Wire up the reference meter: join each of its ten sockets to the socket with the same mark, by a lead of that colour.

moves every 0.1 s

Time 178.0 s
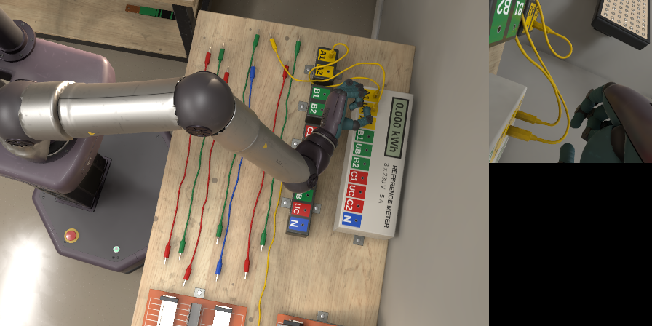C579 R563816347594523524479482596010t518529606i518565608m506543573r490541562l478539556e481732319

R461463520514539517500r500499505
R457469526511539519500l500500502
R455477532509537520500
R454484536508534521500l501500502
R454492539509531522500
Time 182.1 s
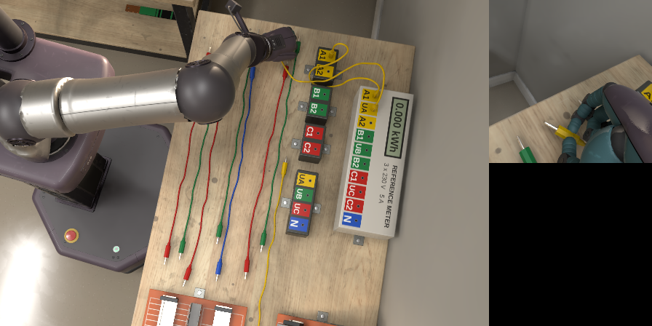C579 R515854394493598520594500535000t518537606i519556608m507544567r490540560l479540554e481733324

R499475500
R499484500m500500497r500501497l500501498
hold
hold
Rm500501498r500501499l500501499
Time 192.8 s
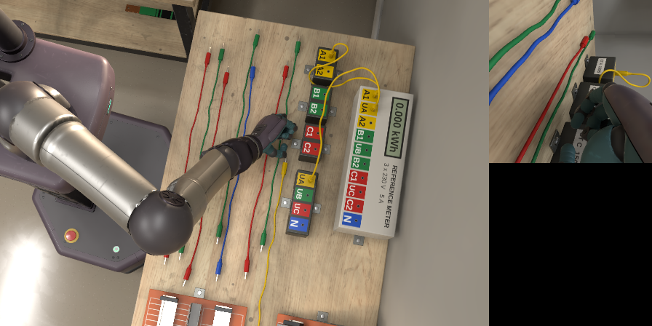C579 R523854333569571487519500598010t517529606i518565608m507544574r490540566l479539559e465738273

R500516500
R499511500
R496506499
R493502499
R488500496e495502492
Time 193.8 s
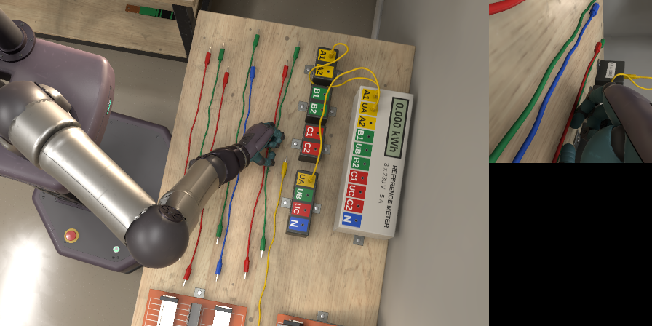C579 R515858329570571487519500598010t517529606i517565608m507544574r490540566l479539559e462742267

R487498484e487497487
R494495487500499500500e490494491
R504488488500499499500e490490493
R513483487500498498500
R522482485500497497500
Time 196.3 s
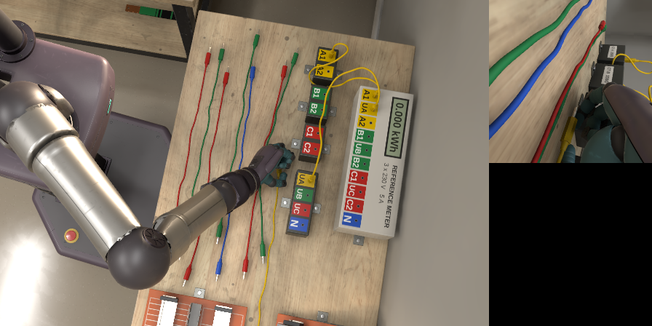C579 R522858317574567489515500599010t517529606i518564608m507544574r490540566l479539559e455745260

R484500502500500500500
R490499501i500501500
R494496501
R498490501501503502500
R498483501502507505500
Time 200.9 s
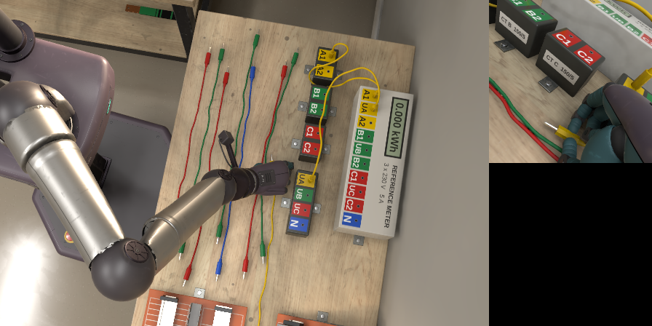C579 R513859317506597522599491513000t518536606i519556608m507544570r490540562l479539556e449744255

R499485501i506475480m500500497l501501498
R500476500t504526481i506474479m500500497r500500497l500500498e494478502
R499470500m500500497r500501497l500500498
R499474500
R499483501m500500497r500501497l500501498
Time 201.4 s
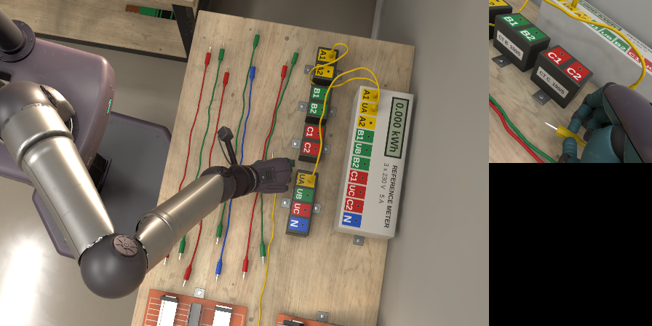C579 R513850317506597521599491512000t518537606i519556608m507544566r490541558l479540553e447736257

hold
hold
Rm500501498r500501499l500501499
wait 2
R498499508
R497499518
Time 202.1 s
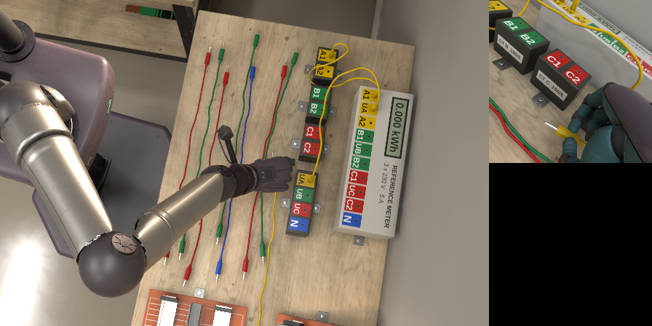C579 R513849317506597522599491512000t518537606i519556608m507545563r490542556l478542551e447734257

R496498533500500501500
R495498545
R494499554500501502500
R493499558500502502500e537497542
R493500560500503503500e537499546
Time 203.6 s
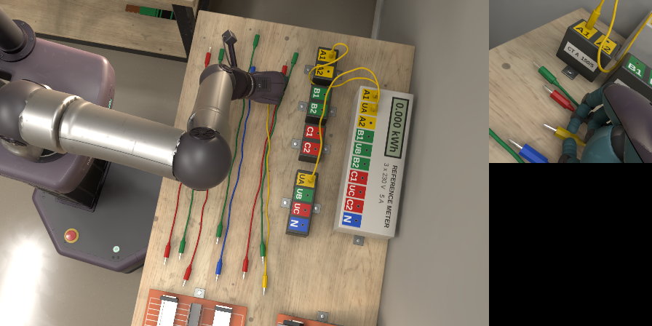C579 R510859370499598521600500503000t517536606i519556609m507545563r490542556l478542551e480741299

Rt500495500i499505500
R499499499t500492501i498509499m500499505r500499504l501498502
Rt500495500i499507499m500499506l500499503
Rt500498500i499503499m500500506r500499508l500498506
Rm499500506l500500504
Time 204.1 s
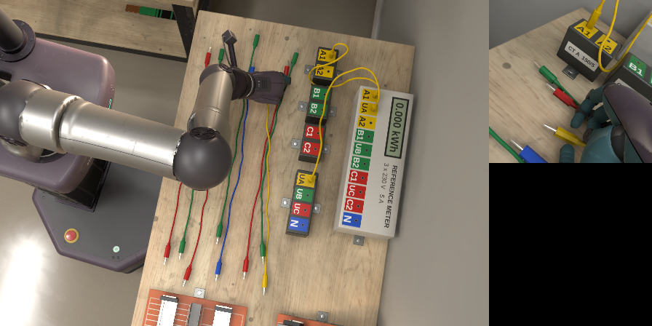C579 R510859370499598521600500503011t517528607i517565608m507544568r491540561l478540555e480742299

Rt500501500i500499500m499500505l500500502
Rm500499504r500500502l500500502
Rm500500502
hold
Rm500500501l501499502
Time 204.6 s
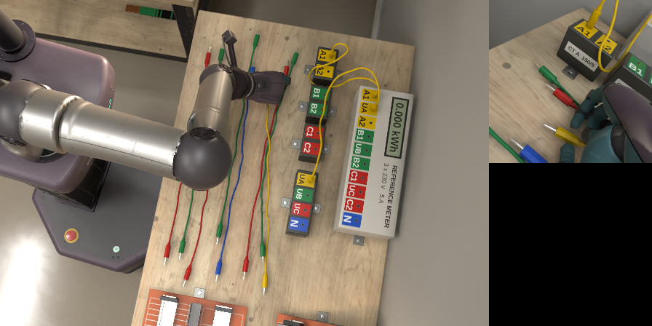C579 R510859370499598521600500503010t517529607i517565608m506543573r490540565l478540558e480742299

hold
hold
hold
R499499499
hold
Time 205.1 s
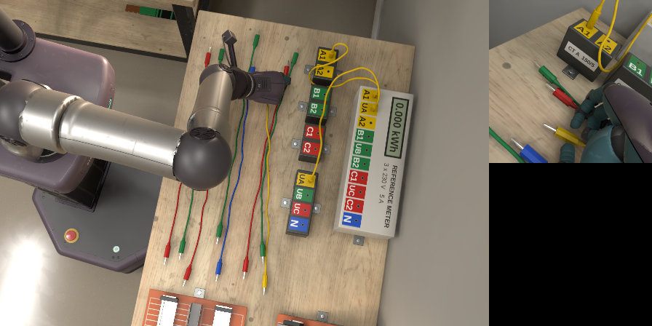C579 R510859370499598521600500503009t517530607i517565608m506543574r491540566l479539560e480742299

hold
R497490496497498499500
R495480492492494498500e494472509
R493472484482487496500e490453522
R493470477474481493500e487445533
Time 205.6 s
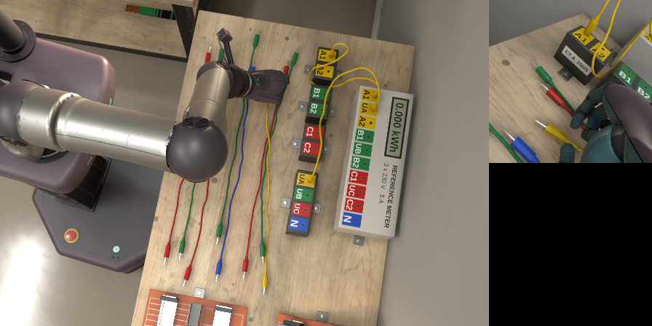C579 R509853366500600510599499512009t517530607i517565608m506543574r491540566l479539560e478734301

R493472470468476490500e485446539
R493476465465474487500e486457537
R494481462465472484500e489470529
R494484460466471481500e493482520
R495487457469469479500
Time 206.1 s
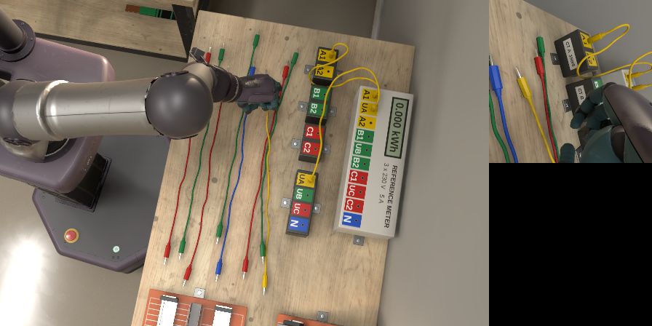C579 R507845352521593470589495546009t517530607i517565608m506543574r491540566l479539560e473718314

R494488455472468477500
R495490453477466476500
R494491452481465475500
R494493452486465477500
R494494452491465480500
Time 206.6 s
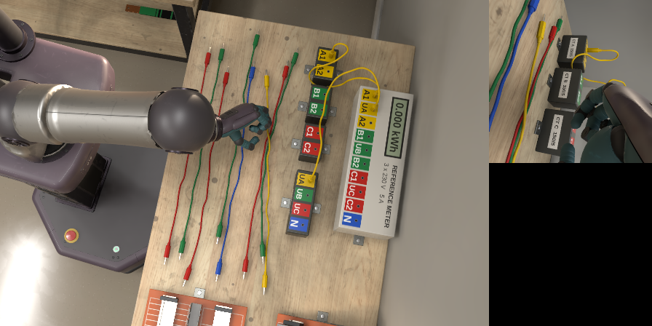C579 R507840333565566463555493583009t517530607i517565608m506543574r491540566l479539560e474721309

R495495452495465483500
R495496451497464487500
R495497448499462491500
R496498445500460496500
R497499442499457502500
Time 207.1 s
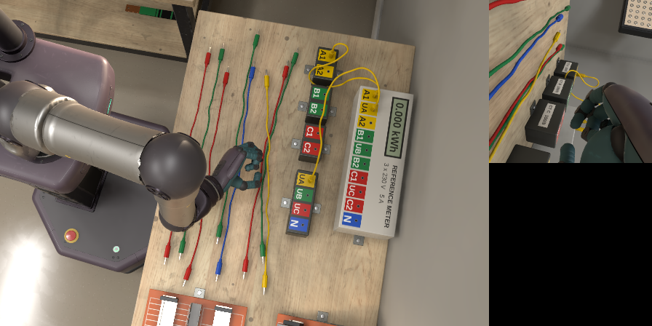C579 R507837314587550500506491599009t517530607i517565608m506543574r491540566l479539560e471724293

R497499439498455507500
R498500439494454513500
R499500441491455518500
R501501444486457521500
R503501448482460522500
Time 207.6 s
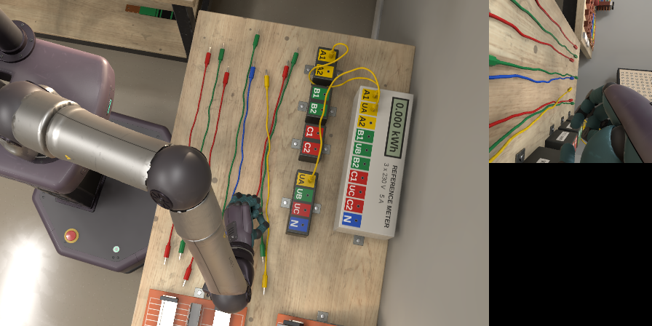C579 R504838289557568546442493581009t517530607i517565608m506543574r491540566l479539560e472730290

R504502452477462521500
R505503456474464520500
R505504459471465519500
R505506462468467517500
R506508463465468514500
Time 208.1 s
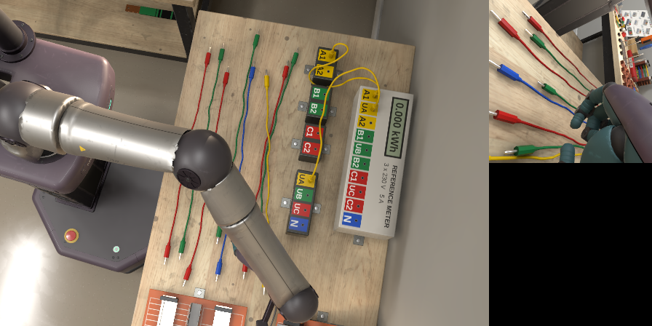C579 R503841271516592536413495550009t517530607i517565608m506543574r491540566l479539560e479741299

R507509465464469511500e517529550
R508512466463470508500e516537561
R508514469465473505500e512544567
R509516476471478502500e508546557
R510517483478484500500
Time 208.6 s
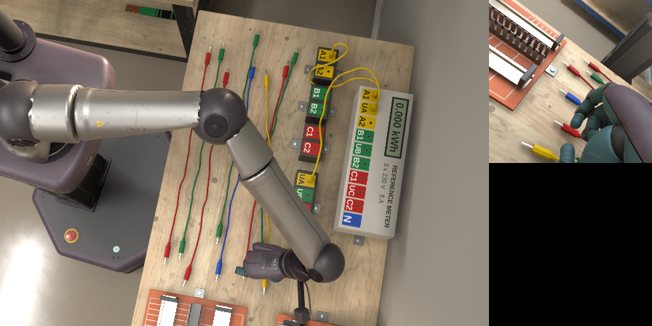C579 R505847254497599487401499512009t517530607i517565608m506543574r491540566l479539560e486755321

R508513490487490499500
hold
hold
hold
hold
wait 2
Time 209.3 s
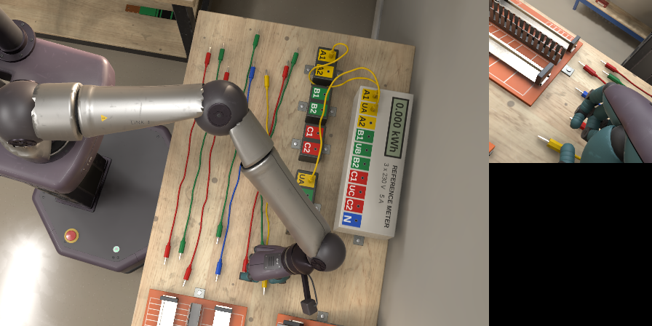C579 R507849252499598479400500505009t517530607i517565608m506543574r491540566l479539560e486761326

R499500501
hold
hold
R499500500
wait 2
R499504499
R499509500500501500500
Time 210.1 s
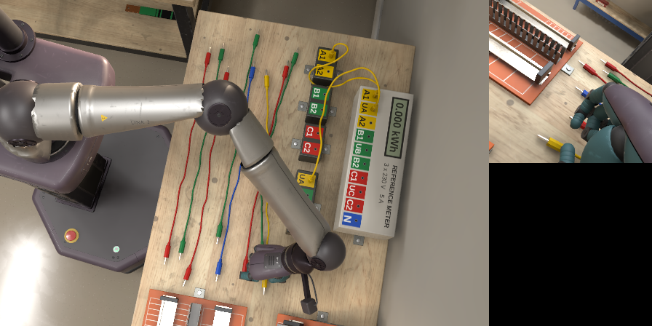C579 R507850252499598479400500505009t517530607i517565608m506543574r491540566l479539560e486761326

R500517500500502500500
R500523500
R500524499500502500500
R499520499
R499513500
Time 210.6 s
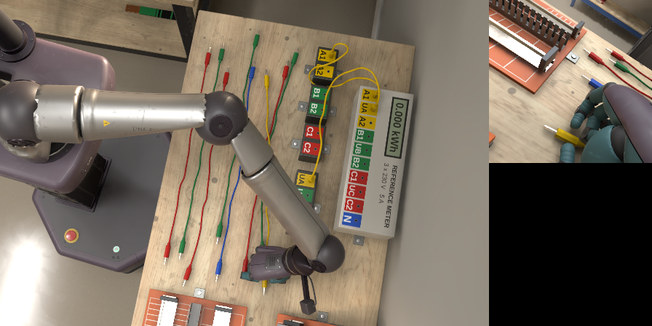C579 R507859252498598479400499508009t517530607i517565608m506543574r491540566l479539560e486767323

hold
hold
Rt500505500i501495500
hold
Ri501495500
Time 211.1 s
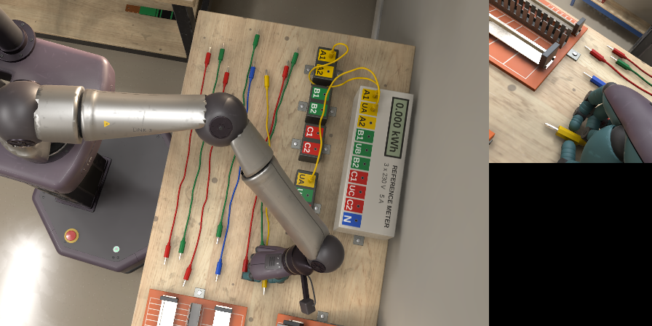C579 R507860252498598479400500508003t517533607i518561608m506543574r491540566l479539560e486768323

Ri500495500
Rt500501500i500495500
Rt500498500i500499500
Rt501508495i502491494m500500499r500500499l500501498
Rt503519488i504483487m500500497r500500497l500500497
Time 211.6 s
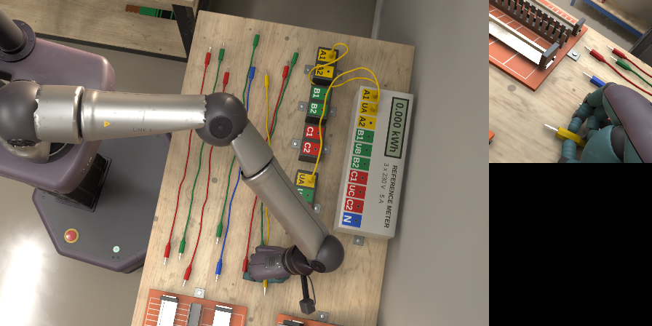C579 R507860252498598479400500508000t517535606i519556607m506543574r491540565l479539559e486768323

R499498500t504526482i506477482
R499489500t503523484i505479483m500500497r500500497l501500497
R499480500t503525484i505476483m500500497r500500497
R499472499m500500497l501501498
R499471499m500500497r499500497l500500498
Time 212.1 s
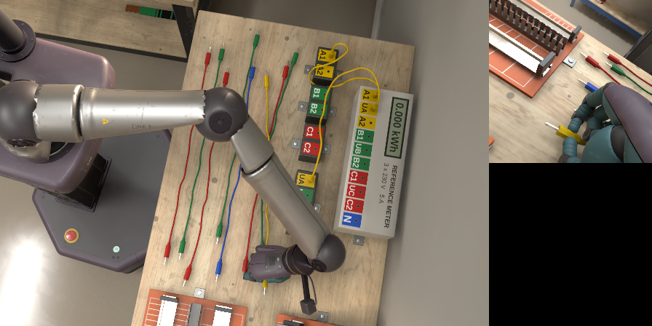C579 R507854252498598479400500508000t517537606i519556608m507543569r491540561l479540555e486765324

R499479500t504524482i506476480m500500497l500500498
R499488500m500500497r500501497l500500498
hold
Rm500500497r500501498l500501498
hold
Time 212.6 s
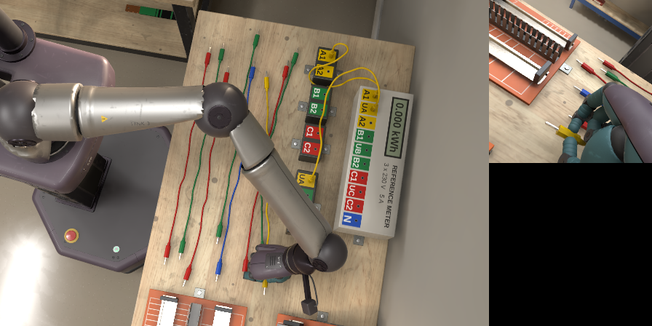C579 R507850253498598479400500508000t518537605i519556608m507543565r491541557l479540552e486762325

hold
Rm500502499r499501499l500501499
hold
R499496500500501499500
R500485502500502497500r500502499
R504472507502504495500
R511457518504506491500
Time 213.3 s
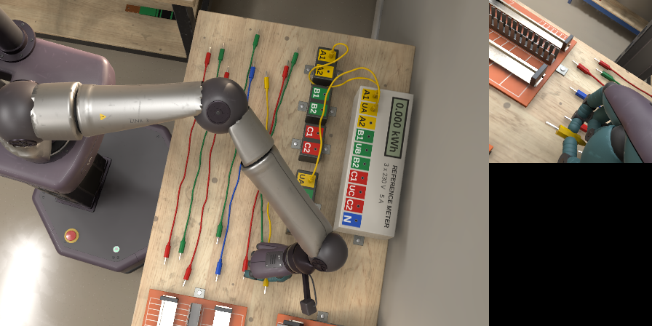C579 R508844254501598480401503511000t518537605i519556608m507545563r490543556l478541551e486759327

R519448531508508487500
R528446544512509483500
R534450553517511480500
R538457559521512479500
R540463562525513478500
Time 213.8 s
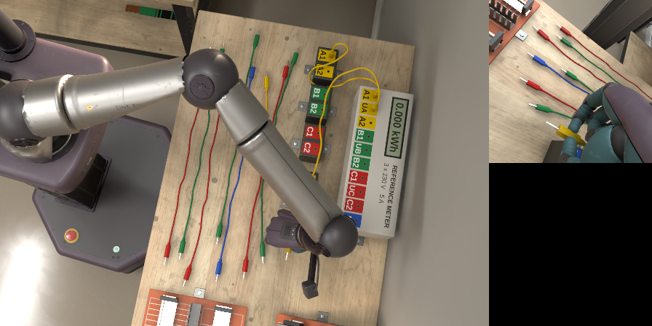C579 R522825273524597497407524528000t518537605i519556608m507545563r490543555l478541551e482738331

R542468564529514477500
R543472566532514477500
R544476566534514478500
R544480567536514479500
R545483568538514479500
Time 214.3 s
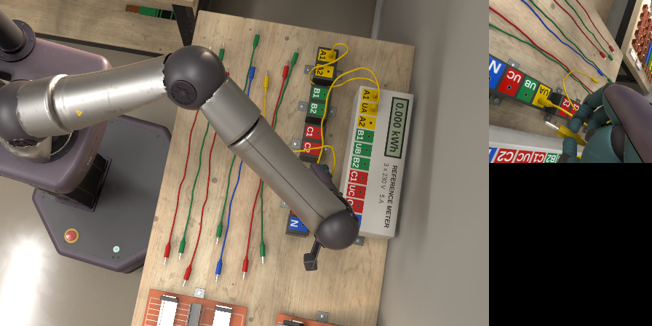C579 R542814302555578529425532558000t518537605i519556608m507545563r490543555l478541551e478725327

R545487568540514480500
R545491569541513480500
R545497568541512480500
R543504566540511480500
R539512558536509482500t503524483i506476479
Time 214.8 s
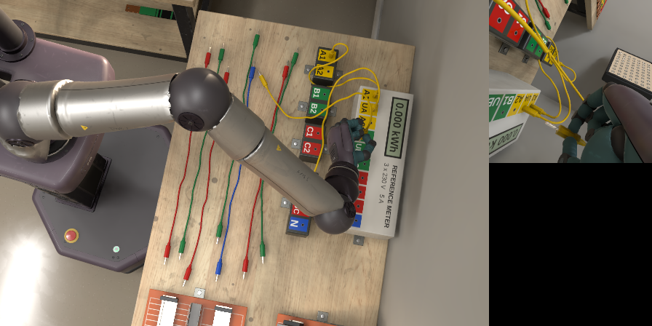C579 R563810331579536550444511582000t518537605i519556608m507545563r490543555l478541551e479729320

R529519543527507486500
R518521527517504490500
R508516513
hold
hold
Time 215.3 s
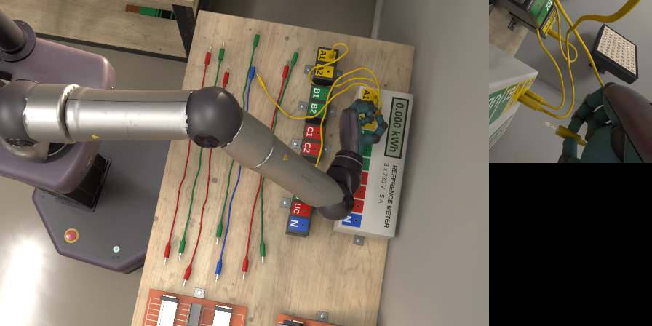C579 R570815340584517551448501585000t518537605i519556608m507545563r490543555l478541551e483742316

hold
hold
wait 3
R498498499
hold
hold
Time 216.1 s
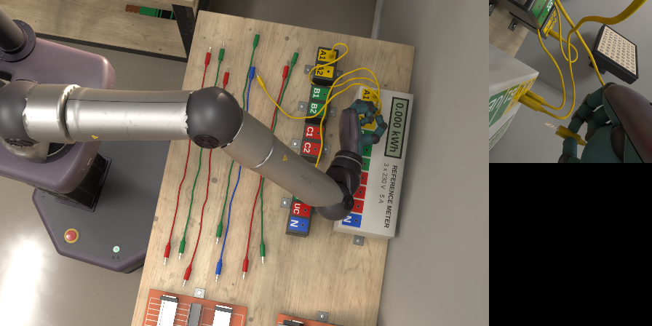C579 R570815340584517551448501585000t518537605i519556608m507545563r490543555l478541551e483742316

hold
R499499499
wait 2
R499503499501500500500
R499508500
R499517500
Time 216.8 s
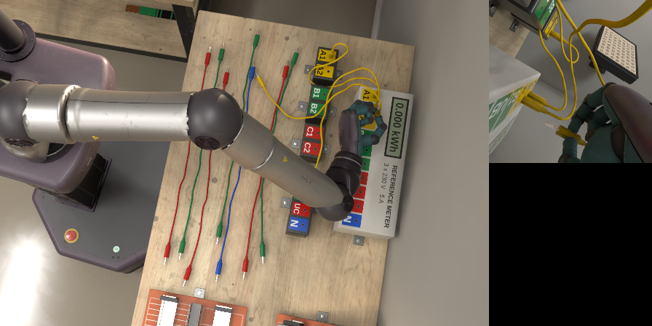C579 R570817340584517551448500585000t518537605i519556608m507545563r490543555l478541551e483743316

R499523500
R498525500
R498520499
R499515499
R499511499
